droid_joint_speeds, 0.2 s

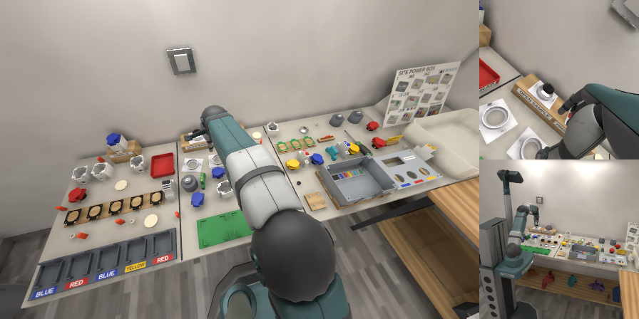R joints -98 41 66 36 6, -60 707 164, -7 -1 -100, -5 100 0, 45, tips 15 6 125, 15 88 126, 6 44 75. Torso joints 527. Base. Head 76 55. Camera -43 243 668, 14 56 -82, 97 -24 0

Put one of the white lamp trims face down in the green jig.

[0.00, 0.01, -0.03, 0.03, 0.00, 0.53, 0.000, 0.000, 0.000, 0.000, 0.000, 0.000, 0.000, 0.000, 0.000, -0.056, 0.000, 0.000, 0.00, 0.00, 0.00]
